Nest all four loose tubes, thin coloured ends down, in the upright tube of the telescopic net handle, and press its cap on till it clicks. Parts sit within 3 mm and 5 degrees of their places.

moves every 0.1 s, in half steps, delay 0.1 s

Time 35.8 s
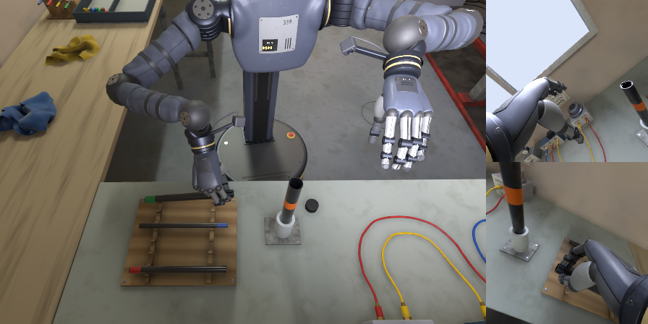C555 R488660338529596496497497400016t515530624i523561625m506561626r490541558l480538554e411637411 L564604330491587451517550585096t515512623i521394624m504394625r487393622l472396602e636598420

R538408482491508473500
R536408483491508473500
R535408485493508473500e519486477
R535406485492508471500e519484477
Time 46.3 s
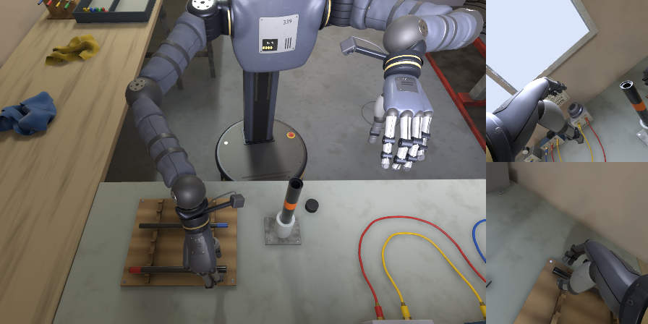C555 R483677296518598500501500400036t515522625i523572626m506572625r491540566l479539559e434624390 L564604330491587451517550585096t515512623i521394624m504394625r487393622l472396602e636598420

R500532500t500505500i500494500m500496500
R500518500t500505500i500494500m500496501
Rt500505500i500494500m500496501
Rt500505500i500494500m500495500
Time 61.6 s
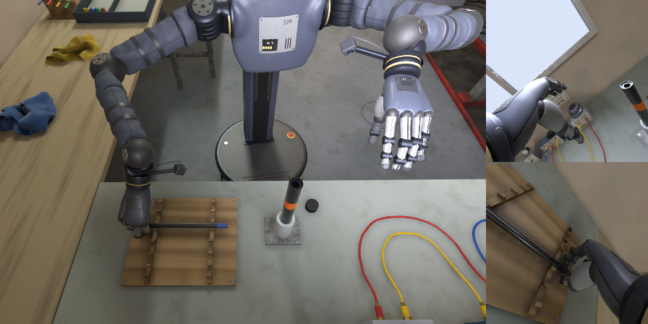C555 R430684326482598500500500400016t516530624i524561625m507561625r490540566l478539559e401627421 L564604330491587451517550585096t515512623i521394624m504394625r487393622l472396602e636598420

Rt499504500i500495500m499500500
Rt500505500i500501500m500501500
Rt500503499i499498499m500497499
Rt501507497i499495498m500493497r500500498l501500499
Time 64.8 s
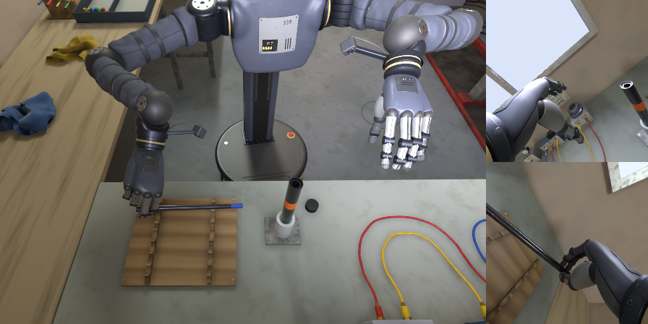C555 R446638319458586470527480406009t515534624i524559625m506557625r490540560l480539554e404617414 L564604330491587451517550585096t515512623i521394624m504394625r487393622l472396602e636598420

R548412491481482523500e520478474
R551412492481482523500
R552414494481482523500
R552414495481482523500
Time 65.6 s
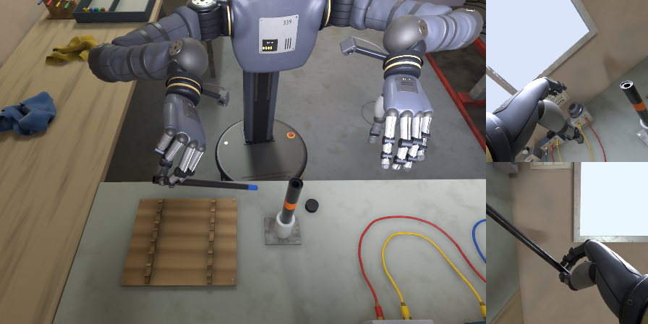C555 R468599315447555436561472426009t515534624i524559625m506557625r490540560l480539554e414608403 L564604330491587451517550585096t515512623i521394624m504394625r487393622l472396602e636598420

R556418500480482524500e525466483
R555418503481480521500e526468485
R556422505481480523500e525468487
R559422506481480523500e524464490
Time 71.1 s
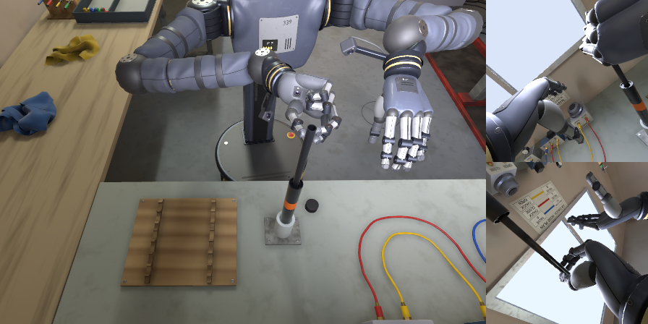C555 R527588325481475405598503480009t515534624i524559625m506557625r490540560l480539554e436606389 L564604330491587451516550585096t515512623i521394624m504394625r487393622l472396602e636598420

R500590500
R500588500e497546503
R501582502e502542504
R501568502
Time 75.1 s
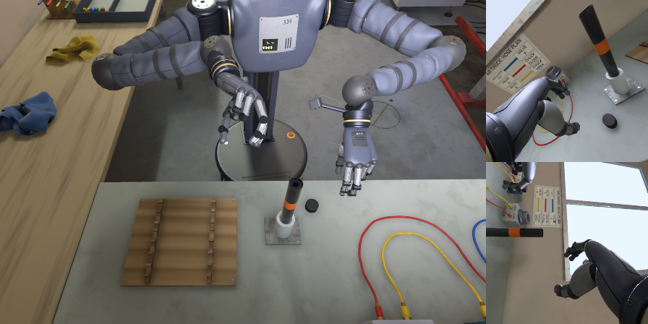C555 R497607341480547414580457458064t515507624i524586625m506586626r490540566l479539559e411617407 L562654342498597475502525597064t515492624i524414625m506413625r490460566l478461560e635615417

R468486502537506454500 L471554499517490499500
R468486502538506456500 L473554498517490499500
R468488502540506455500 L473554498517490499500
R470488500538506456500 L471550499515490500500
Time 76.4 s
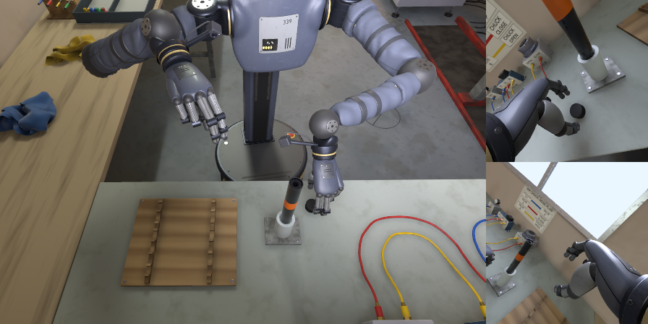C555 R484604343523587455540450423064t515507624i524586625m506586626r490540566l479539559e402615417 L550677342500600500486500599064t515492624i524414625m506413625r490460566l478461560e617624407

L500526500
L500538500t500495500i500505500m500505500
L500540500t500496500i500505500m500505500
L500532500t500496500i500505500m500505500
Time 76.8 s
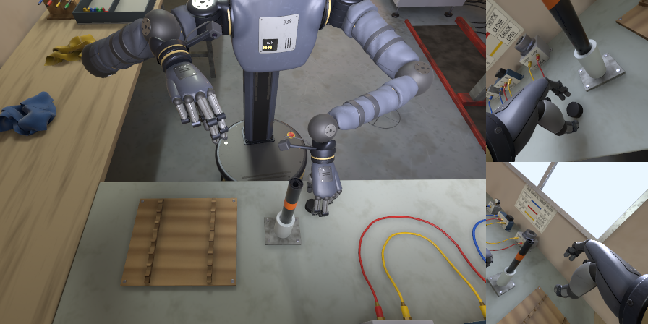C555 R484604343523587455540450423064t515507624i524586625m506586626r490540566l479539559e402615417 L550682342500600500486500599055t515488624i524418625m506418625r490460566l478461560e617627407

L500520500t500496500i500505500m500505500
Lt500496500i500505500m500505500
L501502502t500496500i500505500m500505500
Lt500496500i500505500m500505500
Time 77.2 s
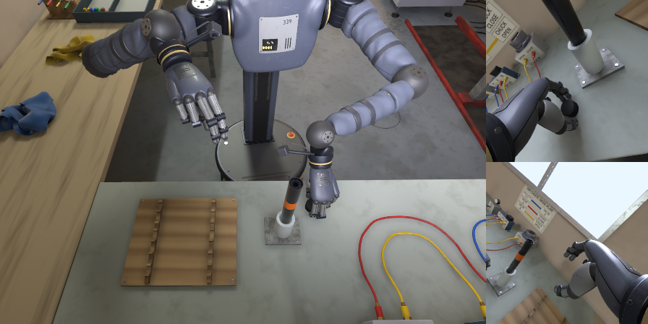C555 R484604343523587455540450423064t515507624i524586625m506586626r490540566l479539559e402615417 L550687342500600500486500599044t515483624i524424625m506424625r490460566l478461560e616630407

Lt500496500i500505500m500505500
Lt500496500i500505500m500505500
Lt499496500i500505500m500505500
Lt499500500i500503500m501500500
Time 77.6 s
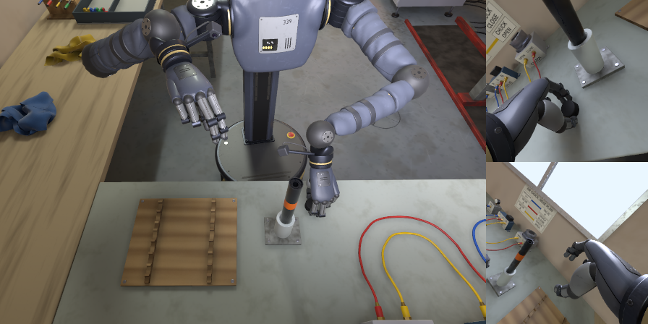C555 R484604343523587455540450423064t515507624i524586625m506586626r490540566l479539559e402615417 L550687342500600500486500599034t515479625i524431626m506430626r490460566l478461560e617630407

Lt501487497i499505498m500506497r500500498l501500499
L500500500t503473492i498511496m500511495r500500497l501500497
Lt504463487i498516495m499516493
Lt503465488r500500497l501500497
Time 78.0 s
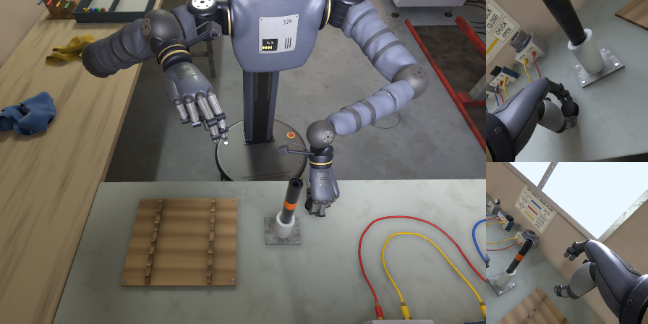C555 R484604343523587455540450423064t515507624i524586625m506586626r490540566l479539559e402615417 L550687342500600500486500599031t515478624i524432625m506432625r490460565l479461559e617630407

Lt503466488i498517495m499517494r500500497l501500497
Lr500500497
Lr500500497l500500498
L500498500r500500497l500500498
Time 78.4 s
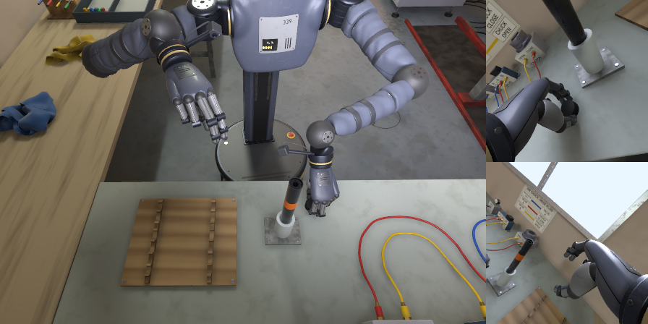C555 R484604343523587455540450423064t515507624i524586625m506586626r490540566l479539559e402615417 L550687342500600500486500599030t516477624i524432625m505432625r490460561l479461555e617630407

L500490500
L500476500r500499498l500499498
L500454500e505470496
Re497494503 L497434499500502500500
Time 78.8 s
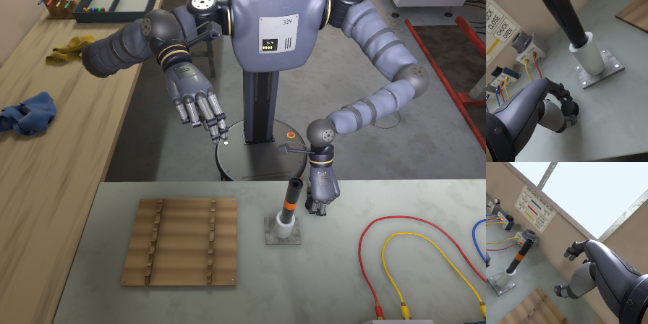C555 R484604343523587455540450423064t515507624i524586625m506586626r490540566l479539559e402615417 L550685342500600500486500599030t516477624i524432625m505432625r491460558l479460553e617628407

L495416498500508500500r499499499l500499499
L494404496500512500500
L493396494502516499500
L491394493503518501500r500499499l500499499
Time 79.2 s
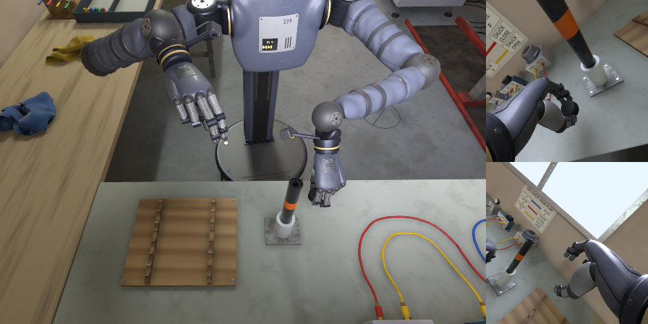C555 R484604343523587455540450423064t515507624i524586625m506586626r490540566l479539559e402614417 L549668341500600500491500600030t516477624i524432625m505432625r490459557l478459552e618619406

L488394492501518502500e497444499
L490392491500516500500
R500498500 L491390493500516500500
L491392493500518500500
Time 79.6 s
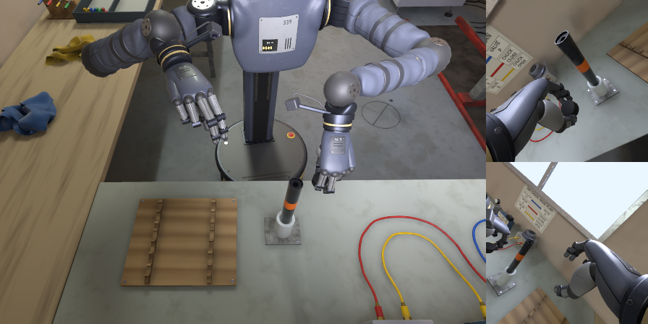C555 R484604343523587455540450423064t515507624i524586625m506586626r490540566l479539559e402615417 L547644340500600500505500600030t516477624i524432625m505432625r490458556l478458551e617607406

L491394493500518500500
L489396494500518500500
L487408490500516500500e474452500
L480426484498512501500
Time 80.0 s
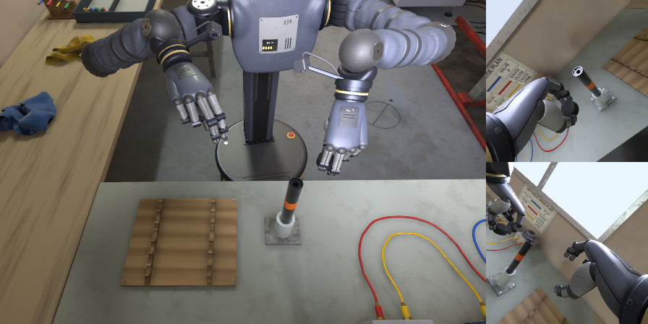C555 R484604343523587455540450423064t515507624i524586625m506586626r490540566l479539559e402615417 L545620338500600501518499598030t516477624i524432625m505432625r490458556l478458551e613597405

L471460477498508501500
L462490471500506500500
L457508464500506500500
L454516463
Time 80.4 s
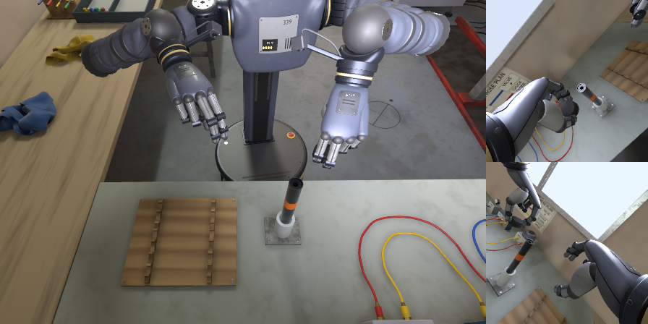C555 R484604343523587455540450423064t515507624i524586625m506586626r490540566l479539559e402615417 L538610334500600500526500597030t516477624i524432625m505432625r490458556l478458551e604591403

L455518465500502500500
L458516468498502501500
L470512476498502501500
L480508484
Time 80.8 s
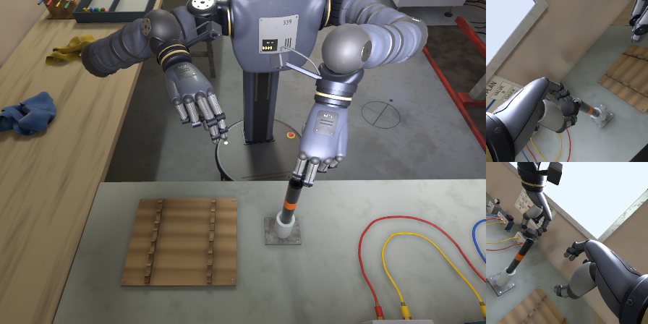C555 R484604343523587455540450423064t515507624i524586625m506586626r490540566l479539559e402615417 L528614325500600500528500596030t516477624i524432625m505432625r490458556l478458551e589593400

L491504493
hold
hold
hold
Lt502466487i497518494m501517493r500499499
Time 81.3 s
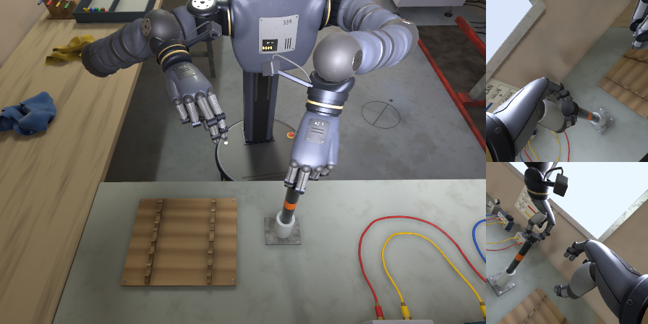C555 R484604343523587455540450423064t515507624i524586625m506586626r490540566l479539559e402615417 L526615323500600500529500596030t516477624i524432625m505432625r490458556l478458551e588593400

hold
hold
hold
L502504499
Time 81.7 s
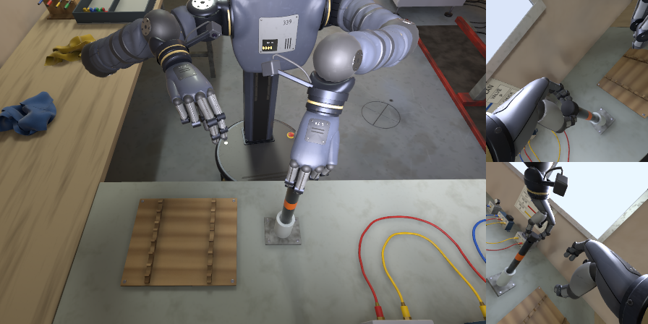C555 R484604343523587455540450423064t515507624i524586625m506586626r490540566l479539559e402615417 L526615323500600500529500596030t515477624i523432625m506432625r490457555l478458551e588593400

L504508498
L503510497
L501510497
L500510500
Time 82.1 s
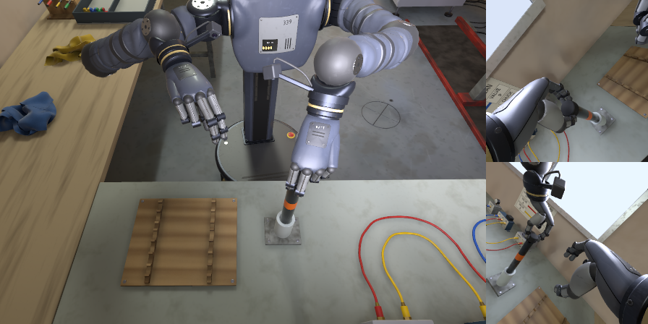C555 R484604343523587455540450423064t515507624i524586625m506586626r490540566l479539559e402615417 L526617323500600500528500596030t515477624i523432625m506432625r490457555l478458551e588594400

L501510502
L501510502
L500512500
L500512500
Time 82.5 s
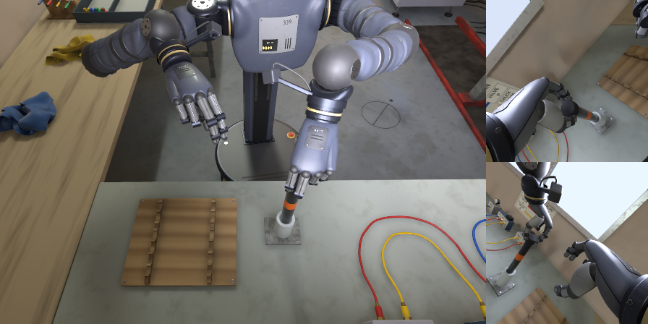C555 R484604343523587455540450423064t515507624i524586625m506586626r490540566l479539559e402615417 L526619323500600500529500596030t515477624i523432625m506432625r490457555l478458551e589595400

L500510500
L500508500
L501506502
Le505494502
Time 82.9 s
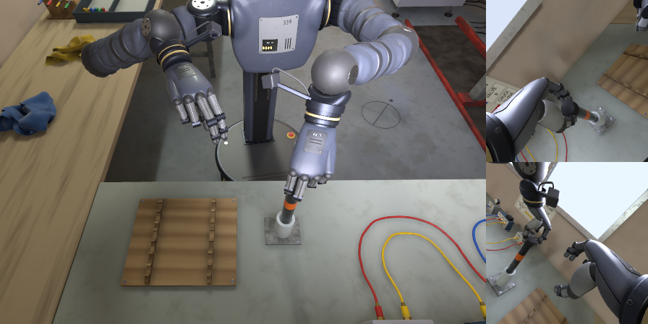C555 R484604343523587455540450423064t515507624i524586625m506586626r490540566l479539559e402615417 L526622323500600500529500596030t515477624i523432625m506432625r490457555l478458551e590597399

hold
hold
hold
Lt502468489i498517495m499516494
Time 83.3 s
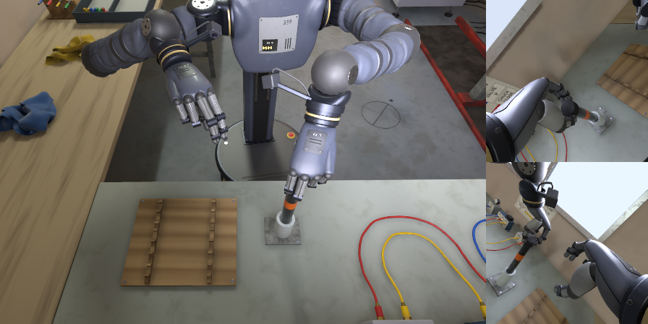C555 R484604343523587455540450423064t515507624i524586625m506586626r490540566l479539559e402615417 L526622323500600500529500596030t515477624i523432625m506432625r490457555l478458551e590596400

L500498500t501484496i499508498m500508498
Lt500501500i500499500m501500500
L500494500t500502500i500498500m500499500
L500488500t500502500i500497500m500497500
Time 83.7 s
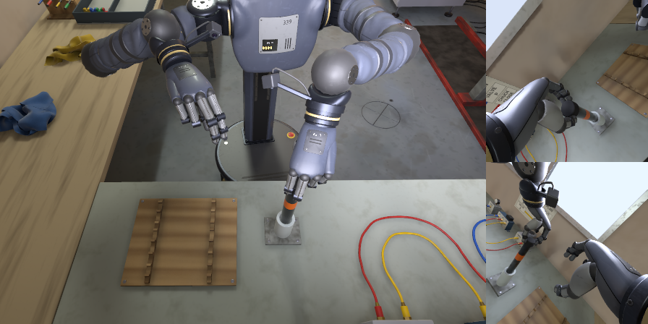C555 R484604343523587455540450423064t515507624i524586625m506586626r490540566l479539559e402615417 L526621323500600500528500596033t515479624i524431625m507431626r490457555l478458551e590596400

L500480500t500503500i500496500m500496500
L500474500t500506500i500493500m500493500r500502502l500501502
L501474502t500504500i500495500r500501503l500501503
L501480502t500502500r500502507l501502506
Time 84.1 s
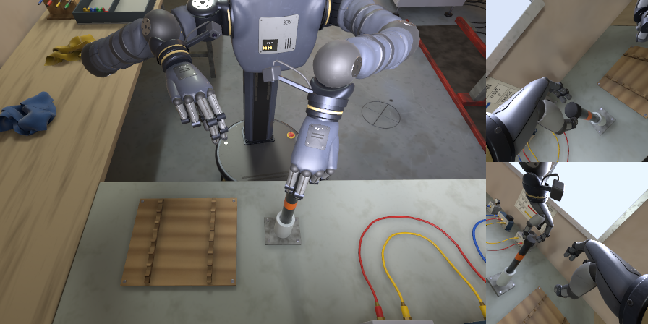C555 R484604343523587455540450423064t515507624i524586625m506586626r490540566l479539559e402615417 L526617323500600500528500596043t515483624i524425625m507425626r490458557l478458552e589594400

Li500499500m500499500l500501503
L500498500t500499500r500501503
Lr500500502l500500502
Lr500500502
Lt500496500i500504500m500505500r500500504l501501504
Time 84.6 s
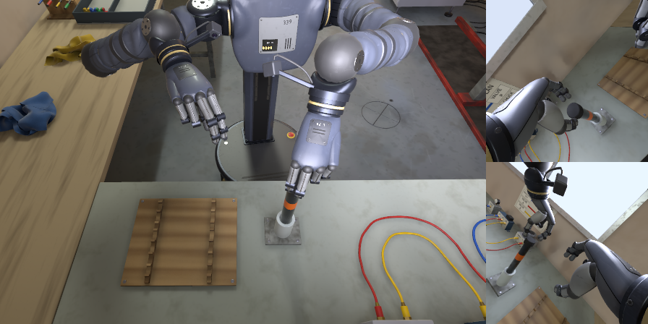C555 R484604343523587455540450423064t515507624i524586625m506586626r490540566l479539559e402615417 L526615323500600500528500596045t515483624i524424625m506423626r490460562l478460556e588593400

L500498500t500495500i500505500
L500496500t500495500m500506500
L501494502t500496500i500505500m500506500
L501494502500502500500t500496500i500505500m500506500
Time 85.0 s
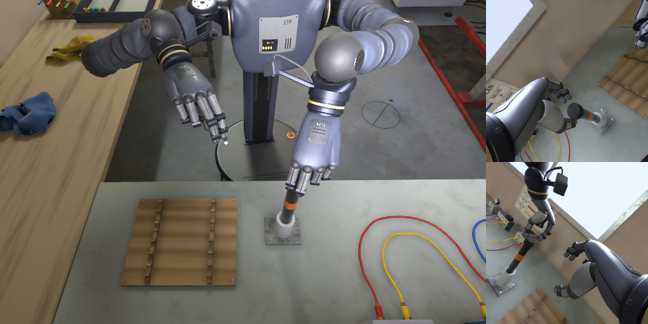C555 R484604343523587455540450423064t515507624i524586625m506586626r490540566l479539559e402615417 L526615323500600500528500596036t515479624i524428625m506428626r490460566l479461560e588592400

L501494502t500496500i500505500m500506500
Lt500496500i500505500m500506500
Lt500496500i500505500m500506500
L500502500t500495500i500505500m500506500
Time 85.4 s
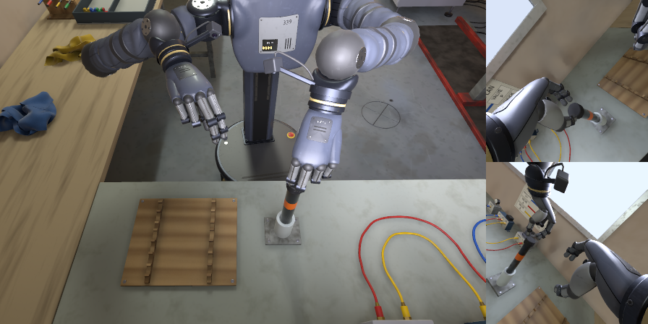C555 R484604343523587455540450423064t515507624i524586625m506586626r490540566l479539559e402615417 L526614323500600500529500596024t515474624i524435625m506436626r490460566l479461560e588592400

L500506500t500495500i500505500m500506500
L500508500t500495500i500505500m500506500
L500508500t500495500i500505500m500506500
L502508499t500495500i500505500m500506500
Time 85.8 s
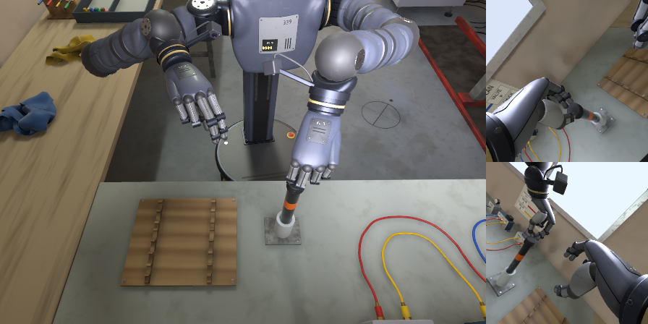C555 R484604343523587455540450423064t515507624i524586625m506586626r490540566l479539559e402615417 L526615323500600500529500596011t515468625i524441625m506444626r490460566l479461560e588593400

L503510501t500495500i500505500m500505499
L501512502t500495500i500505500
L500516500t499495500i500505500
L500520500t499495500
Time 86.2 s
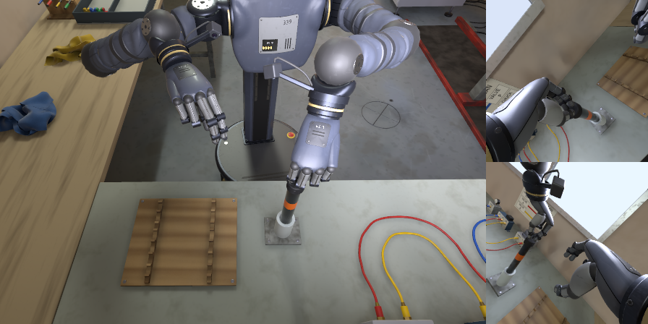C555 R484604343523587455540450423064t515507624i524586625m506586626r490540566l479539559e402615417 L526617323500600500529500596001t516463625i524446626m506449625r490460566l479461560e589594400

L502528499t499497499i500502499
L503536497t501485495i498508497m499506497r500500498l500500499
L502540495t503473488i496514494m499512494r500500497l500500497
L501542493t505466482i495518492m498516491l501500497
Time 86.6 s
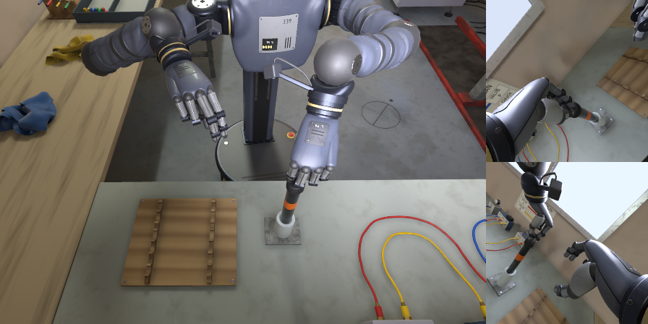C555 R484603344523586455540450423064t515507624i524586625m506586626r490540566l479539559e402615417 L526618324499600499529501596000t515459624i524449625m506450625r490460566l479461560e590595400

L501544493t504469483i495516492r500500497
Lm501511493r500500497l501499498
Ll500500498
Lr500500497l500500498
